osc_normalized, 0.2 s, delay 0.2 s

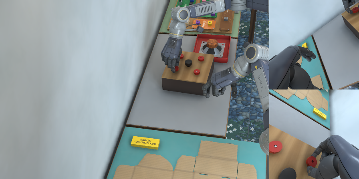R 603 -73 99, -1 0 -100, 29 96 0, 11, tips 14 29 124, 16 65 125, 7 44 71, -10 40 63, -21 39 56. L 402 185 191, 0 0 -100, -100 0 0, 84, tips 15 3 125, 24 -96 125, 7 -96 125, -10 -40 66, -21 -39 59. Base. Camera 424 1342 1288, 19 -71 -67, -98 -17 -10

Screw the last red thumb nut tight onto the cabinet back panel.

[0.000, 0.000, 0.000, 0.001, 0.002, -0.465, 1.00, 0.000, 0.000, 0.000, 0.000, 0.000, 0.000, 0.000, 0.000, -0.012, 0.000, 0.000, -0.011, 0.000, 0.001, -0.006, 0.000, 0.000, 0.000, 0.000, 0.000, 0.000, -0.75, 0.000, 0.000, 0.000, 0.000, 0.000, 0.000, 0.000, 0.000, 0.000, 0.000, 0.000, 0.000, 0.000, 0.000, 0.000, 0.000, 0.000, 0.000]
